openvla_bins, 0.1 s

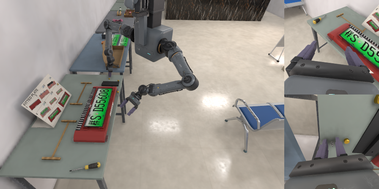R -386 -231 1914, -18 77 61, 26 64 -73, 27. L -130 119 1240, -67 74 -5, -62 -52 59, 94. Base. Camera 1100, 1 -76 -66

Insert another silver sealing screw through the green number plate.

128 130 129 128 128 128 73 128 128 128 128 128 128 255 128 128 128
